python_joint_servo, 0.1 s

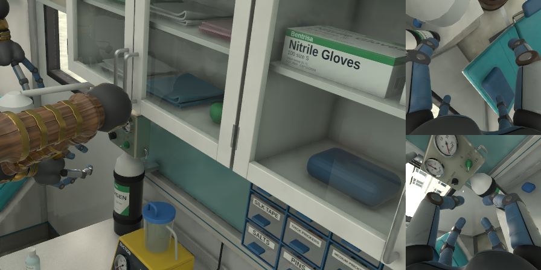R joints -9 94 -128 114 12 -96 -44, 626 224 344, 92 25 -29, -31 3 -95, 65, tips 0 -42 179, 42 0 179, 0 42 179, -42 0 179. L joints 89 94 -77 118 100 -94 41, 525 504 501, 8 -6 -100, -98 -19 -7, 195, tips 0 110 179, 110 0 179, 0 -110 179, -110 0 179. Torso joints 494. Camera 50 -982 1055, 61 68 -41, 76 -64 9
right.servo_j([-0.149, 1.641, -2.229, 1.987, 0.214, -1.667, -0.762])
right.gripper.move(0.065)
right.move_thumb(0.000, -0.042, 0.179)
right.move_index(0.042, 0.000, 0.179)
right.move_middle(0.000, 0.042, 0.179)
right.move_ring(-0.042, 0.000, 0.179)
left.servo_j([1.559, 1.637, -1.344, 2.068, 1.744, -1.637, 0.718])
left.gripper.move(0.195)
left.move_thumb(0.000, 0.110, 0.179)
left.move_index(0.110, 0.000, 0.179)
left.move_middle(0.000, -0.110, 0.179)
left.move_ring(-0.110, 0.000, 0.179)
torso.move(0.494)

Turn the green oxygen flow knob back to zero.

finish()
